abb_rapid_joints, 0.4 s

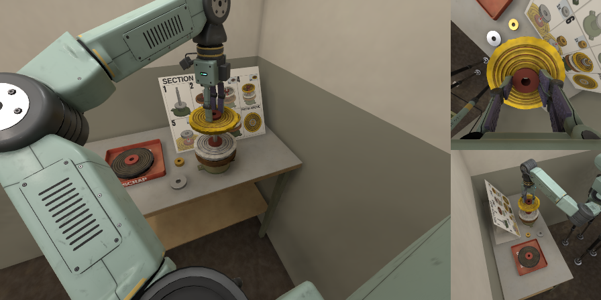R joints -27 120 72 90 59 106 -114, 649 -204 1056, 0 1 -100, 68 -73 -1, 48. Torso joints 580. Camera 230 -38 1315, 66 -32 -68, -44 -90 0
MoveAbsJ [-27.4,120.4,72.4,89.8,58.5,105.7,-114.4], vmax, fine, tool0;
g_MoveTo 48.1;
Set_torso [580.1];

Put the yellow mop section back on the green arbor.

MoveAbsJ [-27.6,119.5,73.3,91.5,59.2,103.9,-115.1], vmax, fine, tool0;
g_MoveTo 38.5;
